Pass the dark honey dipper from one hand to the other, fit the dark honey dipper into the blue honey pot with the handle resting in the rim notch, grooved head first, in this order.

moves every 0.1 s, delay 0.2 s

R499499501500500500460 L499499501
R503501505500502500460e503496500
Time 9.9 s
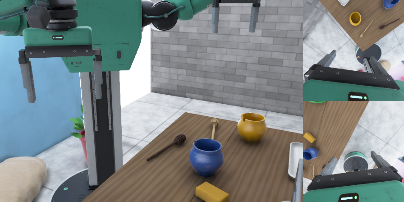C519 R460543380500600501402500481110e378508419 L563520473500600499402499480110e600472559

R511504511500504500460e506492500
R522508520501508500464e515495499
R532512529502512500500
R540516535502515500500
R542517538502516499500
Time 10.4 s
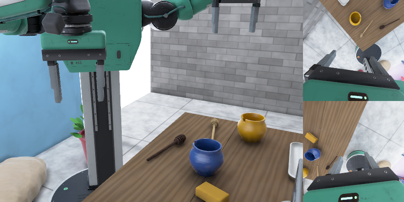C519 R467546386499600502400500491070e381506419 L563520473499600499402499480110e600472559

R542518538503517499500
R542519538503517499500
R543521537503518499500
R542523537503520498500
R540525535503523498500
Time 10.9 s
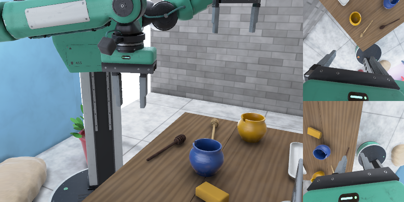C519 R491557406501600507403499523044e398511419 L564520473499600499402499480110e600472559

R537529533503525498500
R529528526503523497500
R518524517502520497500
R507516508501514498500
R502508503501507499500
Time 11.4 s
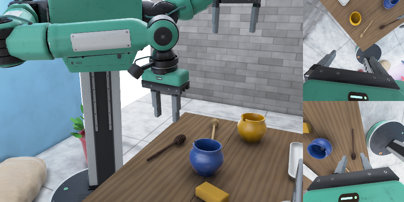C519 R511572423508599511421500561044e413521422 L564520473499600499402499480110e600472559

R500503501
hold
hold
hold
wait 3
R497498501
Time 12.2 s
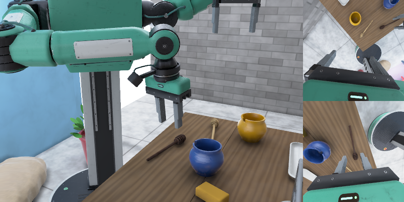C519 R513576424510599511427500569044e414525423 L564520473499600499402499480110e600472559

hold
hold
hold
R499504502
R500510503
R501519503500501499500
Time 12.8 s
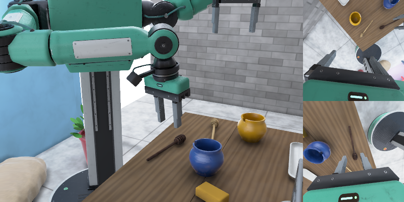C519 R512575424510599511427500569044e414524423 L564520473499600499402499480110e600472559

R502526504
R501529504
R502527504
R501519503
R500511502
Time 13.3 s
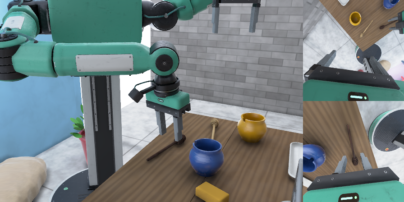C519 R513587425510599511428500569044e414531424 L564520473499600499402499480110e600472559

R499505501
R499501501
hold
R499499501500500500460
R499499501500500500460
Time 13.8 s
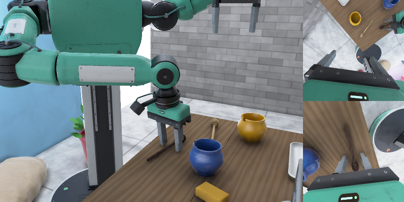C519 R514593426510599511428500569044e415534425 L564520473499600499402499480110e600472559

R499499501500500500466
hold
hold
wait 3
R499491501 L494497492499504501460
R500482502499499500500 L489495482497508504460
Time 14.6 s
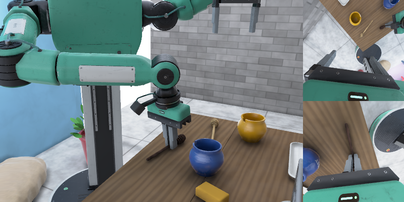C519 R514594426510599511428500569006e415534425 L564520473499600499402499480110e600472559

R502471505495496501500 L482493469496514507460
R504464508491493502500 L478491459495519509464
R506465510485488503500 L478492461495519510500
R508469511480484503500 L480494467496517509500
R509471512477483503500 L482495473497516509500
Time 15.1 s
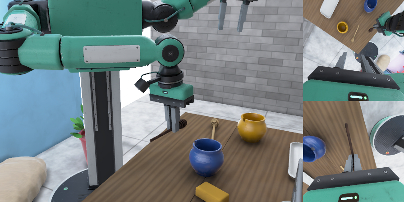C519 R515580428508600501423505563006e417526424 L556517457488599495401488505045e598464548

R511472514477482501500 L483496476497515509500
R513472516477482499500 L483499477497515509500
R514472517477482498500 L483501480498515509500
R516471519478482496500e515475509 L483502484499515509500
R517471521478482494500e513477509 L484504487500515509500
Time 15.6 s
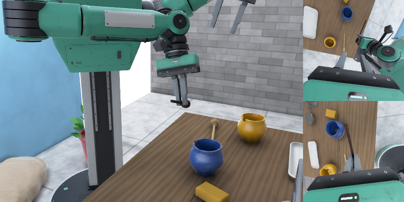C519 R522565435512592462407524527006e427508427 L547516443470595497410473535045e595461533

R518472522479483493500e513477510 L485507491500515508500
R519473522480483492500e512479510 L486508495500515508500
R516477520483485492500 L488508499501512507500
R511482516487489493500 L491508501501509505500
R506489510492493496500 L494505501500505503500
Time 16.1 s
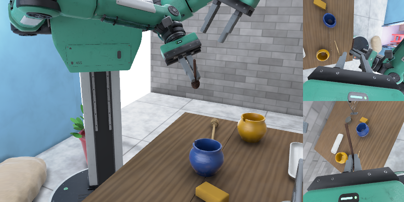C519 R533550446539568437409537483006e434494432 L539520437456590508429460558045e595464520

R502494505497497498500 L497502501500502501500
R500497502499499499500
hold
R499499501 L499499501500500500500
hold
hold
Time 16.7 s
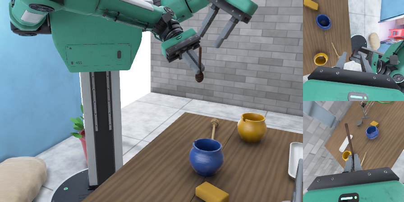C519 R536546450548559435413540471006e436490434 L537522437453588512435457563045e595465517

hold
L498498502
L497498502
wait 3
L496503502
L492509503499500500500
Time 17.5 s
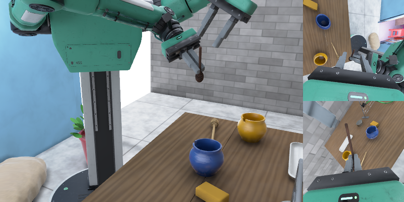C519 R536546450548559435413540471006e436490434 L537522437453588512435457562045e595465517

L489516504
L487520504499500501500
L489517503
L492511503
hold
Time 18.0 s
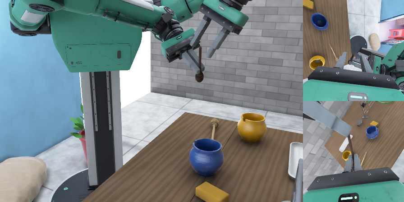C519 R536546450548559435413540471006e436490434 L532530438453587511435457563045e595467516

hold
L499499501500501500460
L499499501500501500460
L498499501500500500468
hold
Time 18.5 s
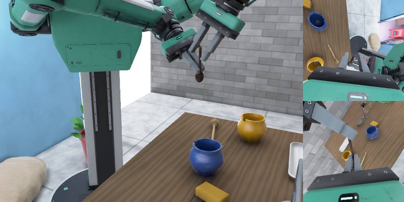C519 R536546450548559435413540471006e436490434 L531532439453587511436457564021e596468516

hold
hold
R500499500500500500516
hold
L499499501
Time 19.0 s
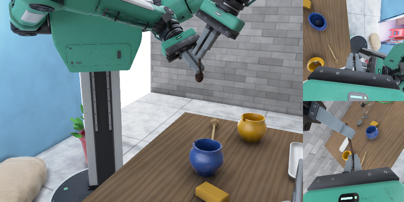C519 R535546450548559435413540471006e436490434 L531532439453588511436457564006e596468516

hold
R495496505
R490490512
R486486518 L496501494497503497500
R483485523 L491506481491507494500
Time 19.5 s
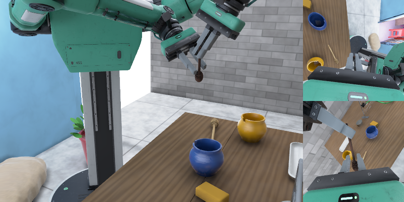C519 R535545451548559435413540471022e436489434 L531532439452587511436457563006e596468516

R484488521 L485511467486512491500
R490495514 L482514457481516489500
R495502508 L481515454477518488500
R498507505 L482514456475519490500
R500509503 L484512462475519492500
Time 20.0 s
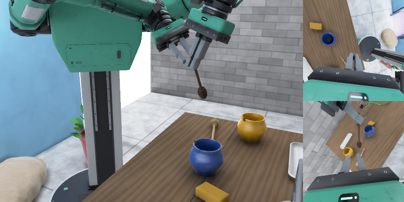C519 R528540461548559435413540471022e436485435 L525537423467594498447483583006e589464504

R502510501 L486513469474519494500
R502511500 L489511477476517496500
R501510500 L493509486480514497500
R500506500 L496505493486509499500
R500503500 L497502498492505500500
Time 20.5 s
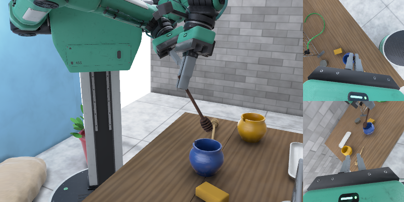C519 R529546461548559435413540471022e438488436 L518545405473590466478529593006e584464495

hold
L499499501499501500500
L499499501
hold
hold
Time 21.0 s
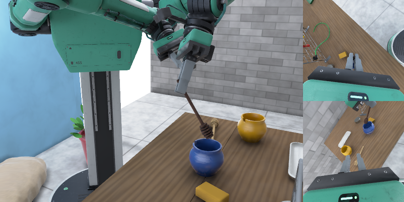C519 R529547461548559435413540471022e438489436 L517546403471586458485539591005e585466496

L499503500500500499500
L500509500
L500517499500500499500
L500523499
L500526500
L500526500
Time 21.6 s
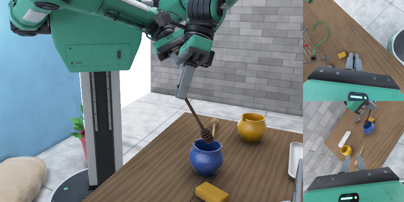C519 R529547461548559435413540471022e438489436 L518550403472587459486539591005e585467494

L500523501
L499518501
L498512501
L499507501
L499503501
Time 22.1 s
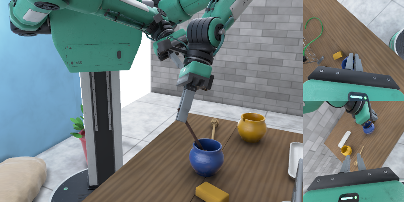C519 R529547461548559435413540471022e438489436 L518564402472587459486539591005e584471489

hold
hold
L499500502499500500500
L499501504
hold
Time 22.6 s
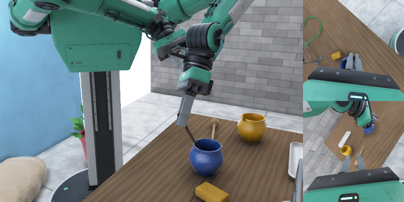C519 R529547461548559435413540471022e438489436 L518566402472587458486539591005e583471488

hold
hold
L499500502500500500531
hold
hold
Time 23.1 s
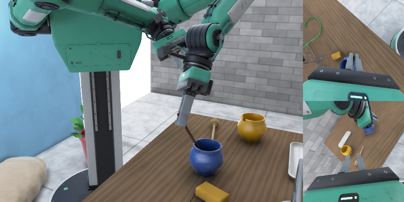C519 R529547461548559435413540471022e438489436 L518566403472586457486541590006e583471488

hold
L499495503
L502488506
L506476511
L509461516
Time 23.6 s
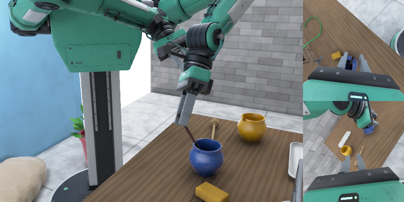C519 R529547461548559435413540471022e438489436 L519565404472586457486541590036e584471489

L510454517
L508454515
L506461512
L504473508
L501485504
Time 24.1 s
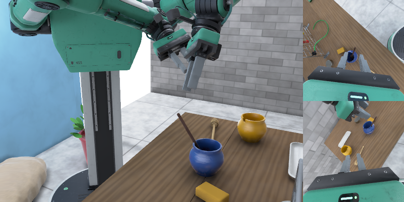C519 R529547461548559435413540471022e438489436 L524544412472586457486541590036e590466504

L500494502
L499498501
hold
L499499501500500499500
L499499501
hold
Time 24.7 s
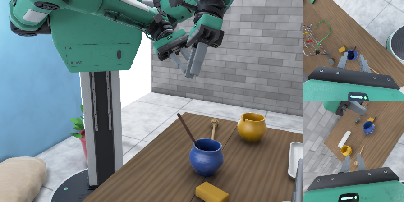C519 R529547461548559435413540471022e438489436 L525539413472586457486540590036e592465509

hold
hold
hold
hold
hold
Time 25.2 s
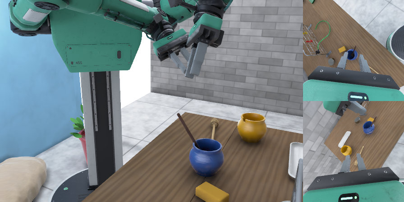C519 R529547461548559435413540471022e438489436 L525539413473586457486540590036e592465509

hold
hold
hold
hold
hold
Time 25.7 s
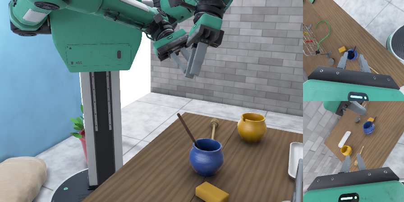C519 R529547461548559435413540471022e438489436 L525539413473586457486540590036e592465509

done
